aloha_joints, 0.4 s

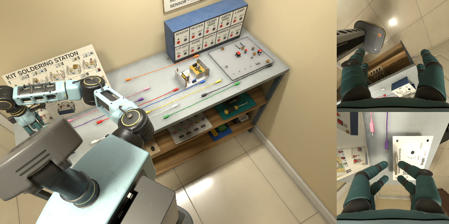R joints 77 23 -68 73 73 -102 -103, 561 -118 143, 0 0 -100, -86 51 0, 20, tips 19 -18 131, 19 18 131, -19 18 131, -19 -18 131. L joints 145 78 -125 143 -69 93 83, 299 246 215, 0 0 -100, 94 35 0, 112, tips 19 66 131, 19 -66 131, -19 -66 131, -19 66 131. Torso joints 665. Base. Camera -204 6 963, 29 -46 -84, -88 -47 -5
[2.522, 1.358, -2.174, 2.497, -1.206, 1.630, 1.446, 1.00, 0.019, 0.066, 0.131, 0.019, -0.066, 0.131, -0.019, -0.066, 0.131, -0.019, 0.066, 0.131, 1.352, 0.395, -1.184, 1.269, 1.282, -1.784, -1.802, 0.18, 0.019, -0.018, 0.131, 0.019, 0.018, 0.131, -0.019, 0.018, 0.131, -0.019, -0.018, 0.131, 0.665, 0.000, 0.000, 0.000]

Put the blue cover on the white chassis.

[2.523, 1.354, -2.173, 2.499, -1.204, 1.629, 1.450, 1.00, 0.019, 0.066, 0.131, 0.019, -0.066, 0.131, -0.019, -0.066, 0.131, -0.019, 0.066, 0.131, 1.351, 0.399, -1.183, 1.273, 1.283, -1.784, -1.801, 0.18, 0.019, -0.018, 0.131, 0.019, 0.018, 0.131, -0.019, 0.018, 0.132, -0.019, -0.018, 0.132, 0.665, 0.011, 0.015, 0.000]
